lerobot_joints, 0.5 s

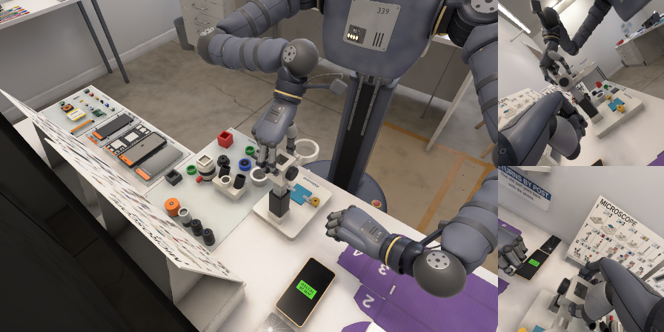R joints 75 20 -72 106 43 -96 84, 555 2 250, 0 14 -99, 99 -12 -2, 45, tips 15 16 124, 24 76 126, 6 76 125, -10 43 56, -22 42 51. L joints 60 36 -62 55 132 -86 -95, 572 167 146, -11 -49 -87, 18 85 -50, 0, tips 21 -44 80, 18 -47 124, 6 -44 74, -10 -40 66, -22 -39 60. Torso joints 741. Base. Camera 942 232 754, -50 -42 -75, -59 80 -5
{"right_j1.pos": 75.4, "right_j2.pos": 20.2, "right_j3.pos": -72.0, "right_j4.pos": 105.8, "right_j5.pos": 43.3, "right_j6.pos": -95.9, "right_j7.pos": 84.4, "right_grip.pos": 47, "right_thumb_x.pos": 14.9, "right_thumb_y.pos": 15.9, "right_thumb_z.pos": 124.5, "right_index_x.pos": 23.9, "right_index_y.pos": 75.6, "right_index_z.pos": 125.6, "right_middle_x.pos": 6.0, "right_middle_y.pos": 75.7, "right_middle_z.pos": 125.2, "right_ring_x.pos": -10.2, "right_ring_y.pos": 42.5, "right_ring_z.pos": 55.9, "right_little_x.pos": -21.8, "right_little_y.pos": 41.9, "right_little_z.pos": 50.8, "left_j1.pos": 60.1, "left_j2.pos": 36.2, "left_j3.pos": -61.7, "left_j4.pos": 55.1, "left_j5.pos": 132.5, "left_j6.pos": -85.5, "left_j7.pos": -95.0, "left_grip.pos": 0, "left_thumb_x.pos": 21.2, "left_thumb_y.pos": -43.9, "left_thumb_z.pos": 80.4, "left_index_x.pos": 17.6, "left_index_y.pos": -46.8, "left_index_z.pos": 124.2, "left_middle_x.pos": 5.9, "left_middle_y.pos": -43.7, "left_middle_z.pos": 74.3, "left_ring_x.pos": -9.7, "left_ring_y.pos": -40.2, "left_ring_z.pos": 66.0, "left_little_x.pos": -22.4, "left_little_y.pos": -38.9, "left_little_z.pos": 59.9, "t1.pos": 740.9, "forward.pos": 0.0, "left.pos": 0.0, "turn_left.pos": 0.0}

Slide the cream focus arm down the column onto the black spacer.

{"right_j1.pos": 70.2, "right_j2.pos": 21.3, "right_j3.pos": -76.8, "right_j4.pos": 105.0, "right_j5.pos": 37.6, "right_j6.pos": -90.1, "right_j7.pos": 86.4, "right_grip.pos": 32, "right_thumb_x.pos": 15.0, "right_thumb_y.pos": 18.4, "right_thumb_z.pos": 124.0, "right_index_x.pos": 23.9, "right_index_y.pos": 74.7, "right_index_z.pos": 125.1, "right_middle_x.pos": 6.0, "right_middle_y.pos": 74.7, "right_middle_z.pos": 124.7, "right_ring_x.pos": -10.6, "right_ring_y.pos": 42.1, "right_ring_z.pos": 55.7, "right_little_x.pos": -21.4, "right_little_y.pos": 41.9, "right_little_z.pos": 50.6, "left_j1.pos": 60.0, "left_j2.pos": 36.2, "left_j3.pos": -61.7, "left_j4.pos": 55.2, "left_j5.pos": 132.4, "left_j6.pos": -85.5, "left_j7.pos": -95.0, "left_grip.pos": 0, "left_thumb_x.pos": 21.7, "left_thumb_y.pos": -44.6, "left_thumb_z.pos": 81.1, "left_index_x.pos": 17.4, "left_index_y.pos": -48.1, "left_index_z.pos": 125.0, "left_middle_x.pos": 5.9, "left_middle_y.pos": -43.4, "left_middle_z.pos": 74.2, "left_ring_x.pos": -9.8, "left_ring_y.pos": -40.3, "left_ring_z.pos": 66.2, "left_little_x.pos": -22.2, "left_little_y.pos": -39.0, "left_little_z.pos": 60.5, "t1.pos": 741.7, "forward.pos": 0.0, "left.pos": 0.0, "turn_left.pos": 0.0}
